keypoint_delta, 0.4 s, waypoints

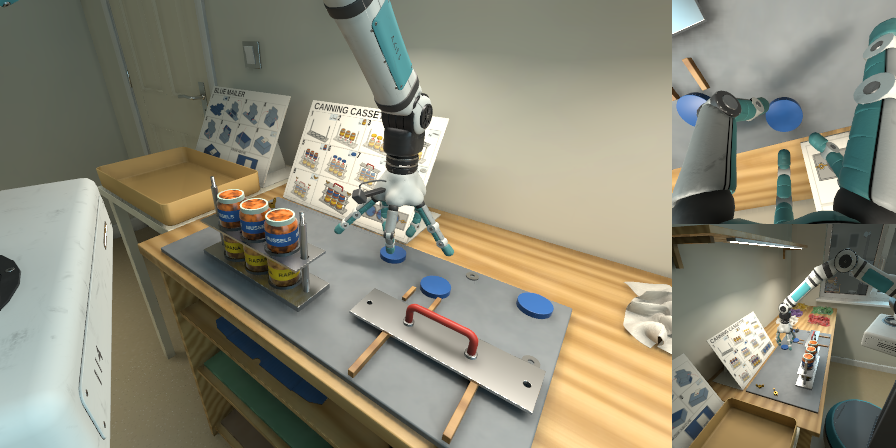R 122 371 614, 0 100 1, 36 -1 93, 67, tips 0 -41 147, 113 -37 129, 25 34 147, -24 34 147, -110 -36 132. Base. Camera 1252, 0 48 88, 100 1 0

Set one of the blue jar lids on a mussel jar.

R500502501501499503499500494t500500500i500500500m500499500r501500500l497499497 B500500500
